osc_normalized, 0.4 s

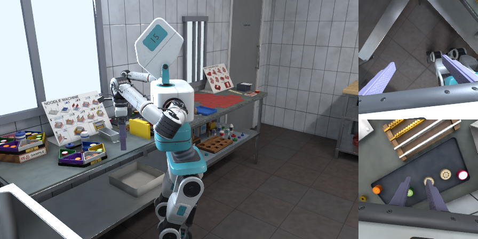R 283 -713 966, -3 1 -100, 100 6 -3, 42. L 300 320 1106, 0 0 -100, 0 -100 0, 128. Base. Camera 250 1572 1626, -15 -93 -32, -99 16 0

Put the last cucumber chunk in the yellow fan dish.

[-0.122, -0.422, -0.191, 0.003, -0.039, 0.074, 0.35, 0.000, 0.000, 0.000, 0.000, 0.000, 0.000, -1.00, 0.000, 0.000, 0.000]
